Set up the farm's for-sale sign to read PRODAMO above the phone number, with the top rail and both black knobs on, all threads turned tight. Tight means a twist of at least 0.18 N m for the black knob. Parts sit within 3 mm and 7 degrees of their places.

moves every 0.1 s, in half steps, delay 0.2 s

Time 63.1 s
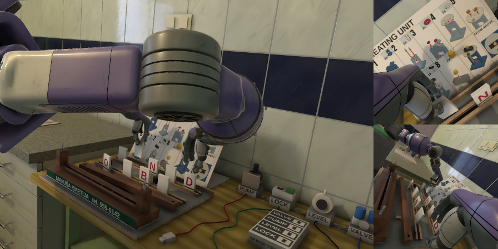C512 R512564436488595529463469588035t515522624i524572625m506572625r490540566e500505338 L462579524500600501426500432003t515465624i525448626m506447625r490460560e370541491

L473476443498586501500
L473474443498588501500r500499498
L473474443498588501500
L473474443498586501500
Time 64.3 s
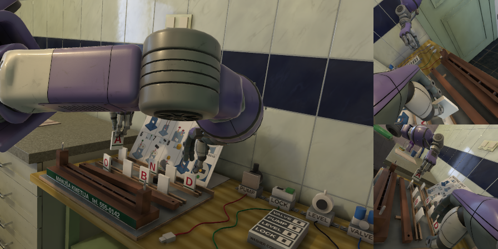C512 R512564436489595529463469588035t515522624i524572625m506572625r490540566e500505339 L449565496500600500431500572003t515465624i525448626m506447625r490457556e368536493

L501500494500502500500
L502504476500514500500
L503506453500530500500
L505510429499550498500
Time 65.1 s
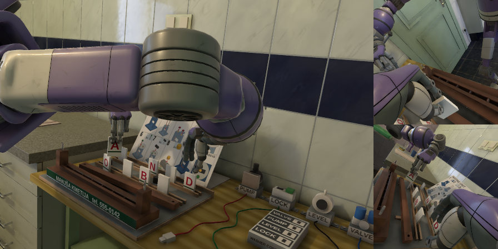C512 R512564436489595528463469588035t515522624i524572625m506572625r490540566e500505338 L450568477502600499473501596003t515465624i525448626m506447625r490457556e377538490

L506514414496576498500e564484473
L506522424497578500500e561468472
L505530439498574501500e559462472
L504540458496558501500e548474474
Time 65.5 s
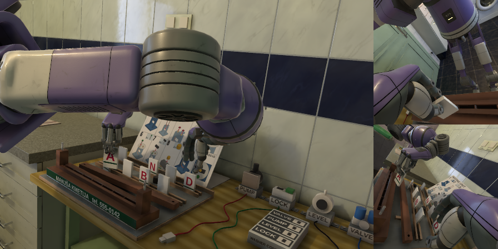C512 R512564436489595529463469588035t515522624i524572625m506572625r490540566e500505338 L451570460502600496521503598003t515465624i525448626m506447625r490457556e387537486

L501540477496540501500e533486481
L500526493498520501500
L500510497500508500500
hold
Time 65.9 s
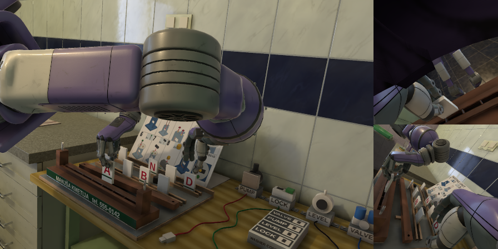C512 R512564436489595529463469588035t515522624i524572625m506572625r490540566e500505339 L452578453500600494555505583003t515465624i525448626m506447625r490457556e396531481

hold
L501508504500500497500
L501516504500502497500e497498502
L501520502t503484494e501494502
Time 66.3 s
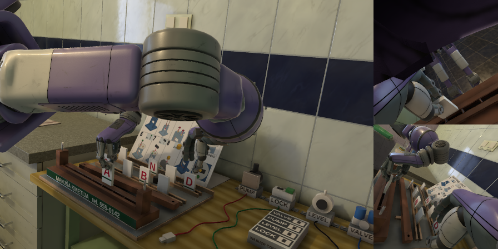C512 R512564436489595529463469588035t515522624i524572625m506572625r490540566e500505338 L452578452500600494557505582003t515465624i525448626m506447625r490457556e397531480

L501518502e503494500
L500522500e502504499
L500524500e500508497
L500518500
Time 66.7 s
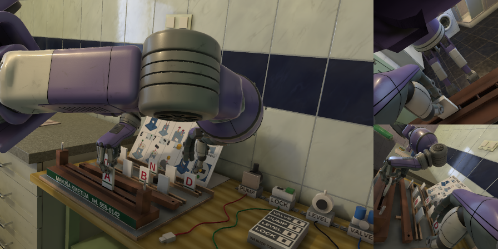C512 R512564436489595529463469588035t515522624i524572625m506572625r490540566e500505338 L452582453501600494557505582003t516465624i525448626m506447625r490457556e397531480

L500506500
hold
hold
Lt502488496i497508497m500506497
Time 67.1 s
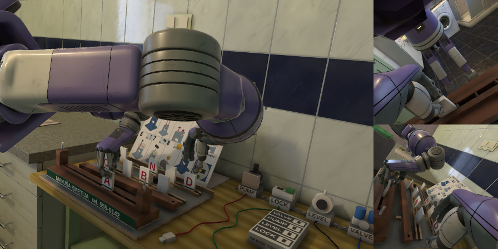C512 R512564436489595529463469588035t515522624i524572625m506572625r490540566e500505338 L452585453501600494557505582003t516466624i524448626m506447625r490457556e398532480

L500502500t501496499i499503499m500502499
Lt500501500i500499500m500499500
Lt500501500
Lt500501500i500498500m500498500
Lt500502500i500497500m500497500
Lt500506500i501492500m500492500r500501502
L500498500t500511500i500485500m500487500r500501505
L500484500t500513500i500484499m500485500r500501505
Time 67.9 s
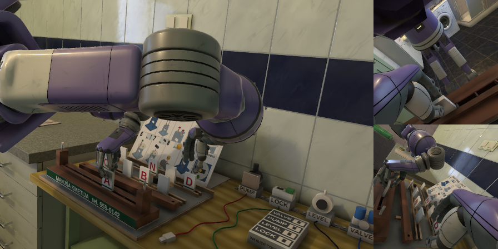C512 R512564436489595529463469588035t515522624i524572625m506572625r490540566e500505338 L452585453501600494557504582009t516468624i525445626m506444625r490457556e397532480

L500466500t500508500i499489499r500501505
L500452503t499502500i499495500r500501505
L498450507500498500500r500501505
L494456519500484500500
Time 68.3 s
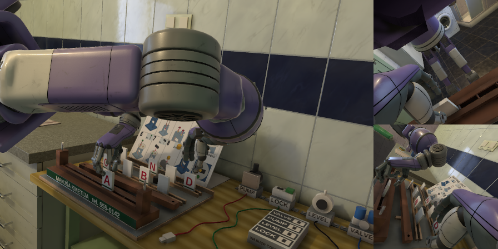C512 R512564436489595529463469588035t515522624i524572625m506572625r490540566e500505338 L452581453501600494557504582037t516480624i524429625m506428625r490459561e397531480

L491468532500464500500t500499500e463484530
L488486544500440500500e436492542
L486498555500418500500e414502548
L481506566500408500500e397508549
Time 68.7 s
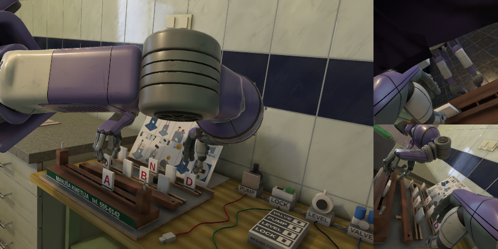C512 R512564436488595529463469588035t515522624i524572625m506572625r490540566e500505338 L451573459502600495537504593036t515479624i524428626m506427625r490460566e390526486

L479510573501408502500e394508541
L478512578501408502500e395508533
L480512577501408502500e396502524
L480512577500408500500e401496518
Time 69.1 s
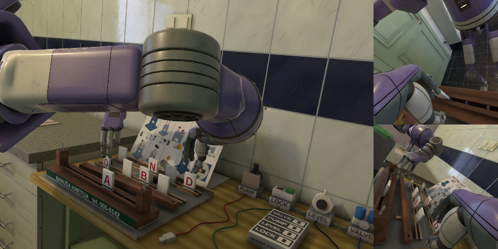C512 R512564436488595529463469588035t515522624i524572625m506572625r490540566e500505338 L447574471503600497481503598036t515479624i524428626m506427625r490460566e375527493

L480512577500408500500
L478512578501406502500
L481510571501410502500
L483508565500410500500e443482500
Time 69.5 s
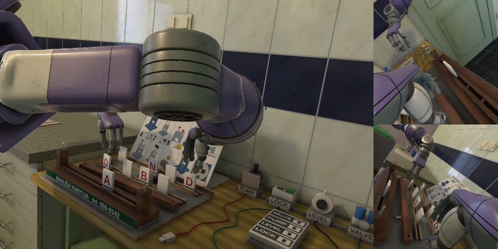C512 R512564436488595529463469588035t515522624i524572625m506572625r490540566e500505338 L443577488503600500425502566036t515479624i524428626m506427625r490460566e355527497

L486508555498408501500e454476499
L489508546498406501500e467478499
L491510539498408501500
L492514536497408500500
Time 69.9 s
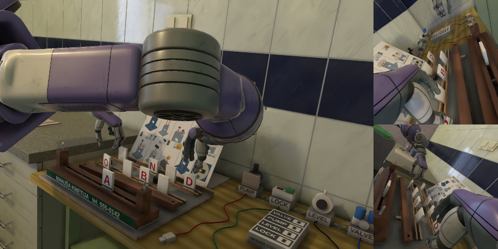C512 R512564436489595529463469588035t515522624i524572625m506572625r490540566e500505338 L439578501501600501400500507036t515479624i524428626m506427625r490460566e342524497

L493518535499410498500
L496524525500428500500
L497526517500448500500
L498518507500474500500
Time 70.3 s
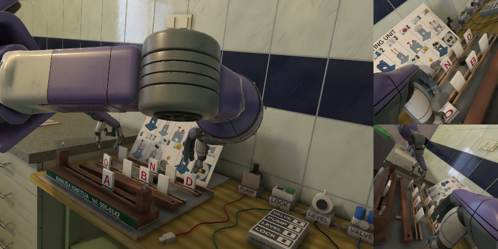C512 R512564436489595529463469588035t515522624i524572625m506572625r490540566e500505338 L437582508500600500415500447036t515479624i524428626m506427625r490460566e341524497

L500506503500490500500
hold
hold
L499512496t500498500i500504500m500503500
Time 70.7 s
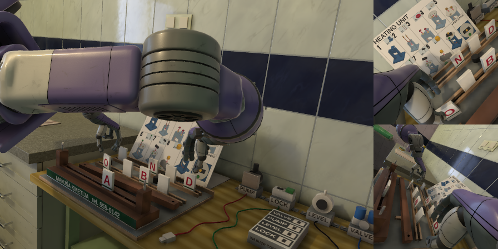C512 R512564436489595529463469588035t515522624i524572625m506572625r490540566e500505338 L437585509500600500426500433036t515479624i524428626m506427625r490460566e343527497

L498522494t500496500i500506500m500505500e504502499
L499530496t500496500i500506500m500505500
L502530499t500496501i500506500m500505500
L499532498t500497501i500506500m500505500
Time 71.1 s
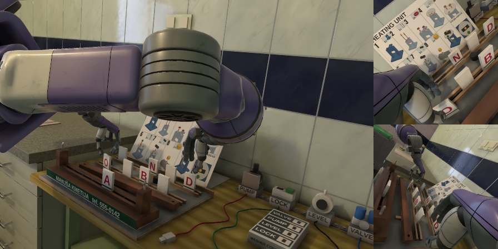C512 R512564436489595529463469588035t515522624i524572625m506572625r490540566e500505338 L437587508500600500426500433030t515476624i524432626m506431625r490460566e344527497

L499524498t500496500i500506500m500505500
Lt500494500i500507500m500505500
Lt500494500i500507500m500505500
Lt500495500i500507500m500506500
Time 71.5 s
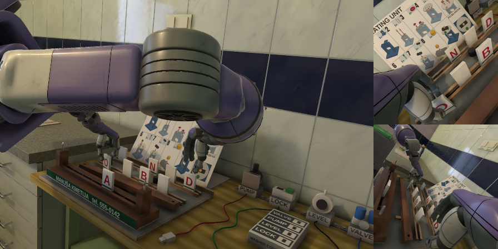C512 R512564436489595529463469588035t515522624i524572625m506572625r490540566e500505339 L437593508500600500426500433019t515472625i524439626m506437626r490460566e344530496

Lt500494500i500507500m500506500
Lt500494499m500506499
Lt500499500i499503499m500506500
L500498500t500496499i499505498m500501499
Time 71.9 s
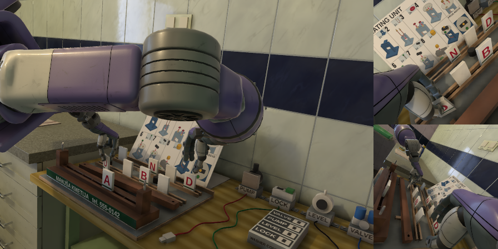C512 R512564436489595529463469588035t515522624i524572625m506572625r490540566e500505338 L437593508500600500426500433006t515466625i525446627m506444626r490460566e344530496

L500480500t501490497i498507498m500502498r500500499
L499456498t502481494i499506498m500504497r500500497
L497438482500498500500t504478493i499506498m499507497
L496440461500496500500t504480493i498507497r500500497
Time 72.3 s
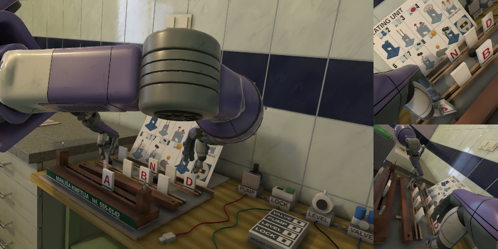C512 R512564436489595529463469588035t515522624i524572625m506572625r490540566e500505338 L437590508500600500426500433004t514467625i524450626m506445625r490460565e344529496

L494448438502492499500t503482494i497508497m499508496r500500497e502478503
L492466422500490500500i497509497e510484503
L490472408499490498500t503483494i497510496r500500497e517490503
L490474406499490498500e524498502
